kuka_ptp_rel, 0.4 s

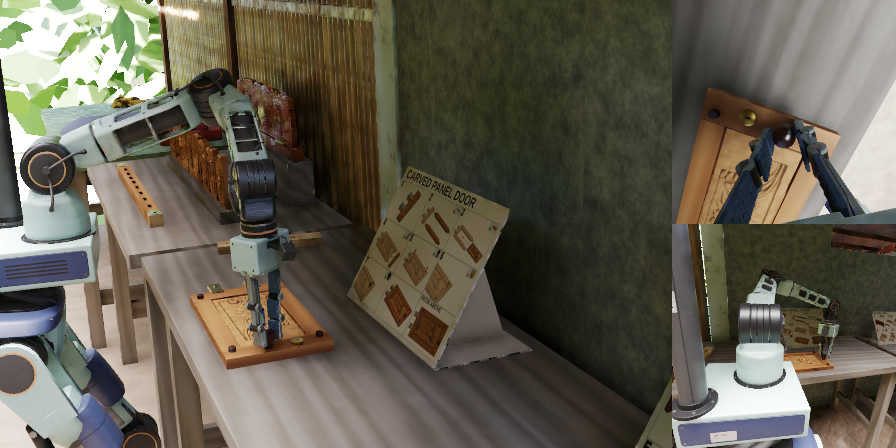R joints 1 70 -72 96 71 72 137, 404 -370 53, 1 1 -100, -73 -68 -1, 30. Torso joints 364. Base. Camera 235 -1981 686, 18 95 -26, 98 -20 -5

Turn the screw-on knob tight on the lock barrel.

PTP_REL {A1 -0.50, A2 -0.13, A3 -0.04, A4 -0.05, A5 -0.15, A6 0.02, A7 0.58}
GRIP(21.4)
